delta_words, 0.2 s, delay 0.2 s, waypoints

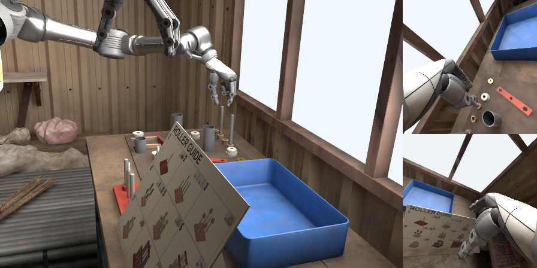R -110 99 718, 0 100 0, 100 0 -8, 104, tips 9 -10 133, 25 112 135, 7 113 135, -11 113 131. L 85 369 1377, 0 100 -1, -92 1 39, 12, tips 15 -31 134, 16 -71 135, 6 -47 80, -11 -44 71. Base. Camera 569, 1 33 94, 100 -4 0

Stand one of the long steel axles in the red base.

R near 1 tipaway 0 L right 42 down 26 away 48 tipaway 1 close 1t500500500i500501500m500500500r500500500 B500500499
